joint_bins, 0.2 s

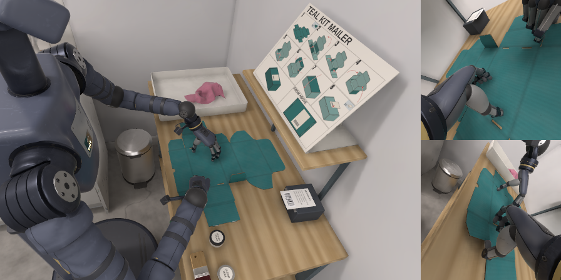R joints 23 32 -54 104 50 -49 -33, 435 -28 15, 20 7 -98, 20 97 11, 32, tips 16 14 108, 16 77 107, 6 44 74, -10 41 66, -21 39 60. L joints 18 33 -32 96 48 -58 -12, 511 163 16, -3 -5 -100, -77 64 -1, 81, tips 15 3 124, 21 -91 126, 3 -94 124, -12 -95 122, -28 -94 107. Torso joints 782. Base. Camera 258 -550 920, 24 64 -73, 96 -27 9

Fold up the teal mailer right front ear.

129 129 130 133 131 129 130 44 128 129 128 128 128 128 128 128 128 128 128 128 128 128 128 128 128 128 128 128 128 128 174 128 128 128 128 128 128 128 128 128 128 128 128 128 128 128 128 128 128 128
